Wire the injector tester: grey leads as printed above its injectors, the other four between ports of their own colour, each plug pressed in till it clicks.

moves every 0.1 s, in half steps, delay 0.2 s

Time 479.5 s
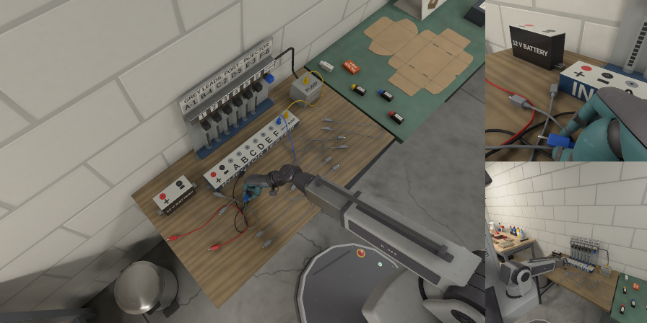C564 R504790346471586457418500557000t515540623i517565623m507533571r492528564l483531557e559738338

Rt501504496i500492498m500500503r499501505l500500506
Rt501491499i499501500m500500511r499502511l500501508
Rt500487499i498503500m500502509l500500508
Rt500488500i498504501m499503509r500502506
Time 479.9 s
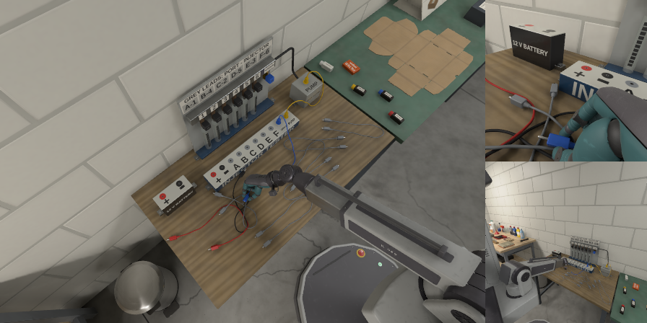C564 R504790346471586457418500557000t515539623i517565623m507533572r492529566l483531558e559738338

Rt500493500m499503507r500501503l499500502
Rt500498500r500501503l500501502
Rl500501505
R501498501
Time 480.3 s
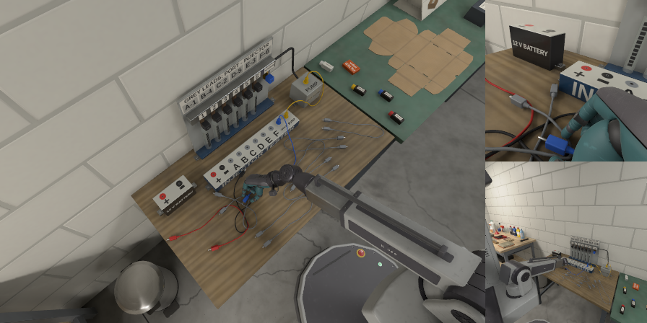C564 R504790346471586458418500557010t515527622i515568623m506535583r492531576l482531566e559738338

R501494501
hold
hold
hold
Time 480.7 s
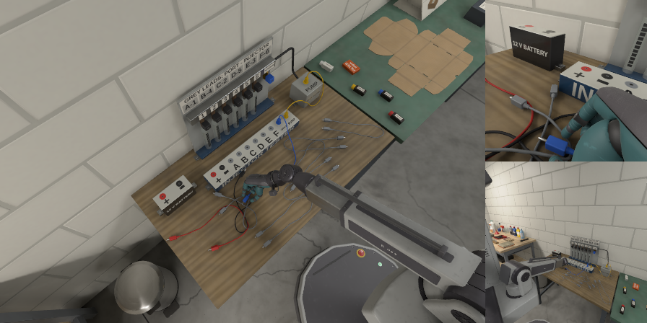C564 R504789346471586458418500557010t515527622i515569623m506536586r491532579l482532570e559738338

R499502501496504504500t500502500i501496499
R496504501492508508500t500500501i500497500
R497502503493506507500t501512497i502486498m500500499r500499497l500500499
R500502503t500501500i500503500m500500501r500500499l500501501
